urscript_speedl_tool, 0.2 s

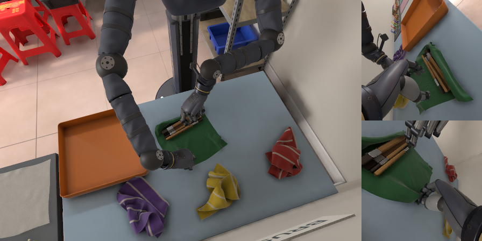R -16 826 219, 5 99 -16, 87 4 49, 0, tips 17 55 122, 23 70 125, 6 63 124, -10 43 56, -22 42 51. L 34 770 403, 23 95 -19, 85 -10 52, 55, tips 15 -12 125, 24 -82 126, 7 -82 125, -10 -40 66, -22 -39 60. Base. Camera 847, -3 89 45, 100 3 0

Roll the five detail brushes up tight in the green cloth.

speedl(in_tool([0.000, 0.000, 0.000, 0.00, 0.00, 0.00]), a=5) # right
rq_move(255) # right
set_thumb([0.000, 0.000, 0.000]) # right
set_index([0.000, 0.000, 0.000]) # right
set_middle([0.000, 0.000, 0.000]) # right
set_ring([0.000, 0.000, 0.000]) # right
set_little([0.000, 0.000, 0.000]) # right
speedl(in_tool([0.122, -0.063, -0.042, -0.11, -0.24, -0.05]), a=5) # left
rq_move(109) # left
set_thumb([0.000, 0.000, 0.000]) # left
set_index([0.000, 0.000, 0.000]) # left
set_middle([0.000, 0.000, 0.000]) # left
set_ring([0.000, 0.000, 0.000]) # left
set_little([0.000, 0.000, 0.000]) # left
set_base([0.000, 0.000, 0.00])
